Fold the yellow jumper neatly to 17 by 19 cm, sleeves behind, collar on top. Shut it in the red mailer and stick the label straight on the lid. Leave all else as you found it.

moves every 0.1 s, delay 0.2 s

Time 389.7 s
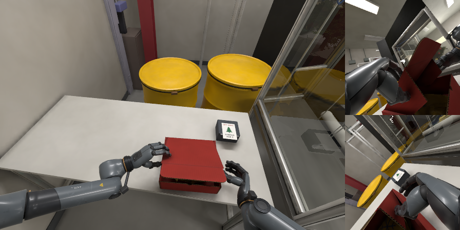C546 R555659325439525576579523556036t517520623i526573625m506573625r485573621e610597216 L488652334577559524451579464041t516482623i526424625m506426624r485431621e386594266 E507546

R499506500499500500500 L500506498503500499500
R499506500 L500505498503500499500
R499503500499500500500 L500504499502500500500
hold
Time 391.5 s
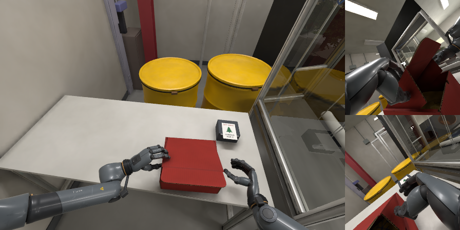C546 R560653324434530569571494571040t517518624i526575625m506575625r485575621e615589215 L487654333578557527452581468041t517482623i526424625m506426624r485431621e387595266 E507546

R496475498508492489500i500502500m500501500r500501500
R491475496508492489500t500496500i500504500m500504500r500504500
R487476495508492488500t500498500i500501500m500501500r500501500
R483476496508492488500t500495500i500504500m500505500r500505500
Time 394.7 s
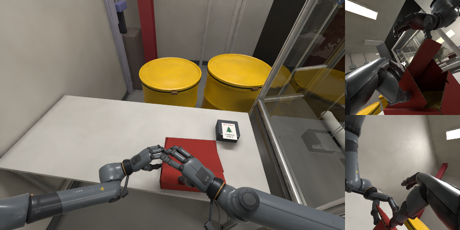C546 R499626311442564550452423542092t516493624i529601625m506602625r483601622e617587243 L487654333578557527452581468042t517483623i526424625m506424624r485428621e387595266 E507546

R500501499 L497499500t500504500i500497500m500497500r500496500
R500501499499500499500 L493498501i500498500m500498500r500498500
R500501499 L490498502t500505500i500495500m500496500r500495500
R500501499500500500500t501498500 L489498503t500502500i500498500m500498500r500498500e496492503
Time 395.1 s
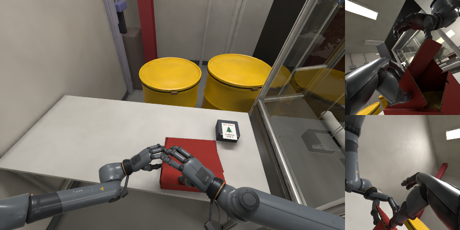C546 R499627311442564550452423542092t517493623i529601625m506602625r483601622e617586243 L486654333578557527452581468047t517485623i526422625m506421624r485421621e386594265 E507546

R500503498t500499500 L488498503498499499500t500505500i501494500m500495500r499494500e496492503
R500505498 L487498504496498497500t500501500i500498500m500498500r500499500
R500507497 L487499505493497496500t500506500i501494500m500494500r499494500
R499509496 L487499507492496496500t500501500i500499500m500499500r500499500
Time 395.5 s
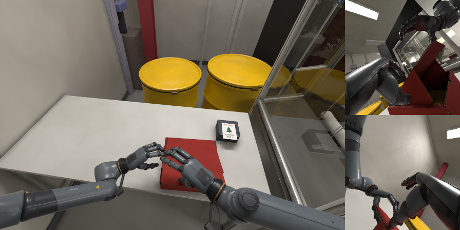C546 R499628310442565550451424542093t517492623i529601625m506602625r483601622e617587242 L482653335578556527453581466056t517489623i527417625m506417624r484417621e385592266 E507546

R499511496 L487500508491496496500t500507500i501494500m500494500r499494500
R500512496 L486501509490496495500t500501500i500499500m500499500r500499500
R500513496 L486501511490496495500t500506500i500495500m500494500r500495500
R500514496t500498500 L487502513490496494500
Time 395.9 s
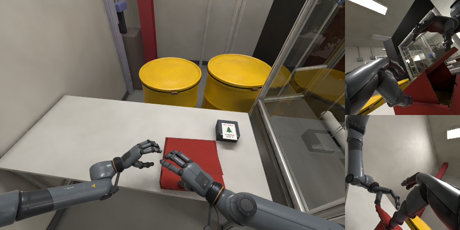C546 R498632308442564550451424542093t517492623i529601625m506602625r483601622e615591239 L476653338580554524460579453065t516494623i527413625m506413624r484413621e384590266 E507546

R500514496 L488503514489495494500
R500514496 L489504515488495494500
R499514496 L489504516488495494500
R499515497 L490505517488494494500
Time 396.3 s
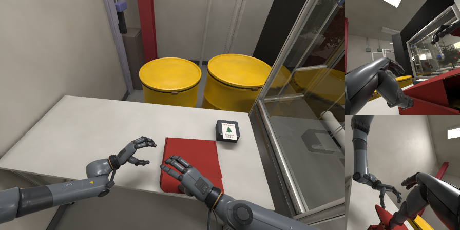C546 R498638307442564550451424542093t517492623i529601625m506602625r483601622e613595234 L470653343584551521471573439073t516498623i528409625m506408624r483409621e384590268 E507546

R500515497t500499500 L490506517488494494500
R500515497 L491506518488495494500
R500514498 L492508519487495494500
R500514498 L494508520487494494500
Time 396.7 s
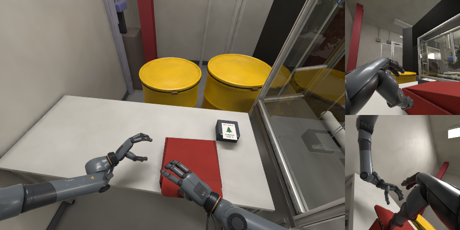C546 R498644305442564550451424542093t517492623i529601625m506602625r483601622e610599230 L466656351587546519483563424073t516498623i528409625m506408624r483409621e386591270 E507546

R500514499 L494508520487494494500
R500514499 L495509519487494494500
R500512499 L496510519488494494500
R500512499 L497511519488494494500
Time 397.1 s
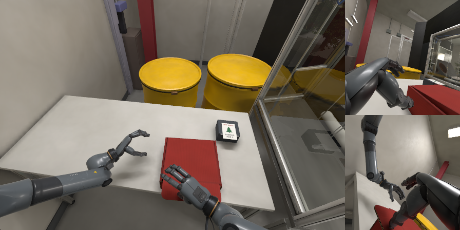C546 R498650305442564550451424542093t517492623i529601625m506602625r483601622e609601230 L463659359589541517494548412073t516498623i528409625m506408624r483409621e389594274 E507546

R500512499 L498510519487494494500
R500511499 L498510518487494494500
R500510499 L499510517488495494500
R500509500 L500510516489495494500
